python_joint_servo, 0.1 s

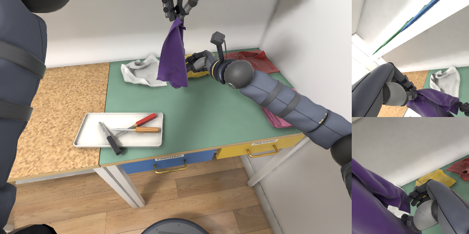R joints 61 31 -64 100 -149 45 -70, 643 17 980, 23 83 -50, 96 -27 0, 26, tips 15 26 124, 21 67 126, 4 68 126, -12 68 121, -28 70 109. L joints 121 -3 -104 67 71 -114 108, 607 40 1162, 20 28 -94, -55 -76 -34, 0, tips 14 -40 125, 19 -53 126, 4 -50 125, -12 -47 122, -28 -49 109. Torso joints 639. Base. Head 5 52. Camera 125 6 1344, 61 5 -79, 9 -100 0
right.servo_j([1.060, 0.542, -1.121, 1.741, -2.609, 0.784, -1.229])
right.gripper.move(0.026)
right.move_thumb(0.015, 0.026, 0.124)
right.move_index(0.021, 0.067, 0.126)
right.move_middle(0.004, 0.068, 0.126)
right.move_ring(-0.012, 0.068, 0.121)
right.move_little(-0.028, 0.070, 0.109)
left.servo_j([2.106, -0.045, -1.814, 1.174, 1.241, -1.995, 1.891])
left.gripper.move(0.000)
left.move_thumb(0.014, -0.040, 0.125)
left.move_index(0.019, -0.053, 0.126)
left.move_middle(0.004, -0.050, 0.125)
left.move_ring(-0.012, -0.047, 0.122)
left.move_little(-0.028, -0.049, 0.109)
torso.move(0.639)
base.move(0.000, 0.000, 0.000)
head.move(0.086, 0.906)

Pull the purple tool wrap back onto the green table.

right.servo_j([1.063, 0.533, -1.123, 1.730, -2.609, 0.782, -1.231])
right.move_thumb(0.015, 0.026, 0.125)
left.move_thumb(0.017, -0.064, 0.116)
left.move_index(0.020, -0.037, 0.120)
left.move_middle(0.004, -0.045, 0.123)
